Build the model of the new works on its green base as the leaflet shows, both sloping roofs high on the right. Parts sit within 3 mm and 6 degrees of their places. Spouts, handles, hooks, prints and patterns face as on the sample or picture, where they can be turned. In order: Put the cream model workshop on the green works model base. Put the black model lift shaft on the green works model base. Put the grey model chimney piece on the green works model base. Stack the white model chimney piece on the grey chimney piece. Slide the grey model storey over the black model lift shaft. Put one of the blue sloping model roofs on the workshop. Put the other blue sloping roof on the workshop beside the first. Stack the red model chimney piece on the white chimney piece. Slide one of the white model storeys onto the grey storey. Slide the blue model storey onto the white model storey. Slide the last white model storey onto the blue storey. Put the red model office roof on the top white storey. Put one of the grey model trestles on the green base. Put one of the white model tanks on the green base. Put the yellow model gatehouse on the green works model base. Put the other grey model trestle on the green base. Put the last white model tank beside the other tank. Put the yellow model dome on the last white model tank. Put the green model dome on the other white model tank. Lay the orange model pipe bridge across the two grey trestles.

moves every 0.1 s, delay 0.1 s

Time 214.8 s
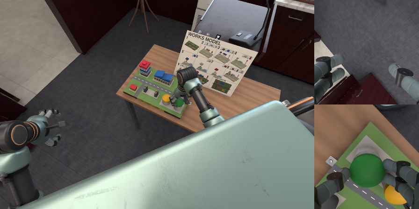C563 R534685348500600500404500471046t500468645i512531646m488531646e564627275 L404632293483589542518545413066t500542645i512459647m488459647e424627205

R501508499
R500504499
hold
hold
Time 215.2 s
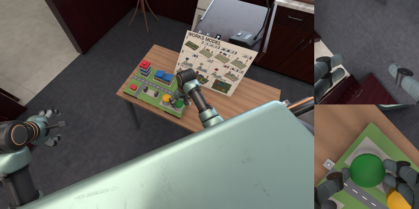C563 R534688348500600499404500471046t500468645i512531646m488531646e563627275 L404632293483589542518545413066t500542645i512459647m488459647e424627205

R501500499
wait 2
R501499499t500506499i500495499m500495499
Rt500499500i500499500m500499500
Rt500499500i500502500m500501500
Rt500497500i500503500m500503500
Rt500497500i500504500m500504500
Rt500492500i500508500m500508500
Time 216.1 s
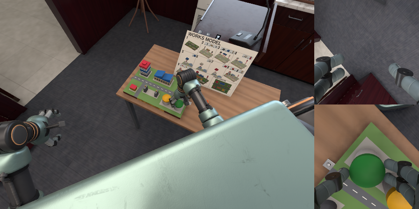C563 R534688348501600499404500471050t500466645i512533646m488533646e563627275 L404632293483589542518545413066t500542645i512459647m488459647e424627205

hold
R500498500
hold
R500497499
